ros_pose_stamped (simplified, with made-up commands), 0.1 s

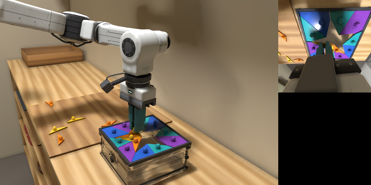R 734 -249 105, -1 0 -100, 15 -99 0, 10. Base. Camera 422 -757 440, 49 79 -37, 85 -52 2
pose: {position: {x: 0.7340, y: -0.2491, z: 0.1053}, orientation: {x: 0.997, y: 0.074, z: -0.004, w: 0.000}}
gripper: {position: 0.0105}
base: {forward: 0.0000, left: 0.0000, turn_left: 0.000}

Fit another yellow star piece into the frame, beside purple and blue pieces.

pose: {position: {x: 0.7332, y: -0.2493, z: 0.1039}, orientation: {x: 0.997, y: 0.074, z: -0.004, w: 0.000}}
gripper: {position: 0.0000}
base: {forward: 0.0001, left: 0.0000, turn_left: 0.000}
